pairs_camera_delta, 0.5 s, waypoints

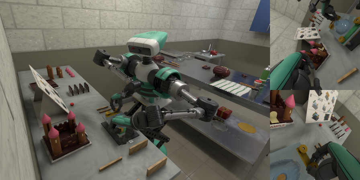R -120 125 998, -9 89 45, -90 -27 35, 12, tips 25 33 123, 24 57 124, 6 63 125, -10 43 56, -22 42 51. L -78 198 645, -46 84 28, 61 53 -59, 16, tips 17 -26 107, 17 -69 108, 6 -44 74, -10 -40 66, -21 -39 60. Base. Camera 658, 7 -89 -45

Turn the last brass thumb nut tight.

R: position x=-1 y=+0 z=+2 rotation rx=+1.0 ry=-4.9 rz=-2.6 grip=+4 thumb thumb_x=-1 thumb_y=-3 thumb_z=+0 index index_x=+0 index_y=+2 index_z=+0 middle middle_x=+0 middle_y=+2 middle_z=+0 ring ring_x=+0 ring_y=+0 ring_z=+0 little little_x=+0 little_y=+0 little_z=+0 | L: position x=-1 y=-1 z=+0 grip=-1 thumb thumb_x=+0 thumb_y=+1 thumb_z=+0 index index_x=+0 index_y=+0 index_z=+0 middle middle_x=+0 middle_y=+0 middle_z=+0 ring ring_x=+0 ring_y=+0 ring_z=+0 little little_x=+0 little_y=+0 little_z=-1
